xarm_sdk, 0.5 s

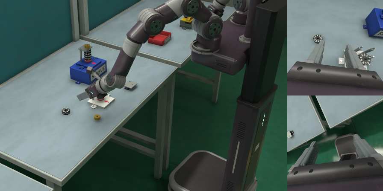R 268 -187 1059, 36 25 -90, -12 -95 -30, 94. L 427 568 944, 79 3 -61, 5 -100 2, 55. Base. Camera -663 1607 1925, 50 -67 -55, -80 -61 2
right.set_servo_cartesian([268.1, -186.9, 1058.8, -161.3, -18.1, -13.0])
right.set_gripper_position(850)
left.set_servo_cartesian([427.1, 567.7, 943.7, 178.3, -52.4, 4.5])
left.set_gripper_position(499)
base.move(0.0, 0.0, 0.0)

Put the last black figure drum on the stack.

right.set_servo_cartesian([268.2, -186.6, 1058.8, -161.4, -18.1, -13.0])
left.set_servo_cartesian([469.0, 631.5, 901.9, 179.0, -53.5, 1.6])
left.set_gripper_position(496)
base.move(0.1, 0.0, 0.0)
